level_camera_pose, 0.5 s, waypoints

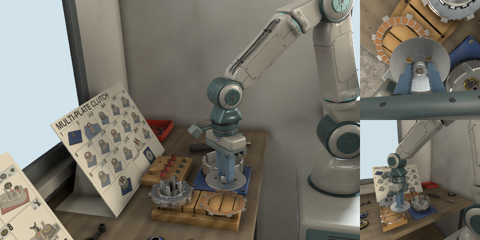R 94 482 852, 0 100 0, -50 0 86, 25. Base. Camera 1402, -2 35 94, 100 6 0
R524620463500600500450500586025 B500500500

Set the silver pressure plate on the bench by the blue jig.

R535619508501600500450500586017
